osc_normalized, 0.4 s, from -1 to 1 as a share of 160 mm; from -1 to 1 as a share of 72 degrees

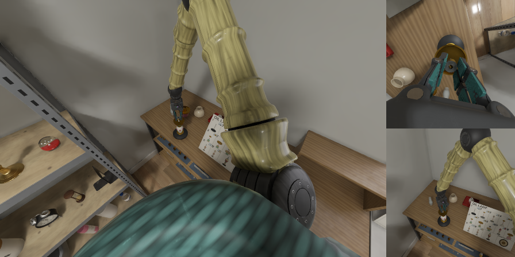R 713 -390 206, 0 0 -100, 49 87 0, 25. Base. Head -39 50. Camera 111 -49 877, 50 -40 -76, -62 -78 0

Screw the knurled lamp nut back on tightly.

[0.003, 0.001, -0.015, 0.000, 0.000, 0.000, 0.70, 0.000, 0.000, 0.000, 0.000, 0.000]
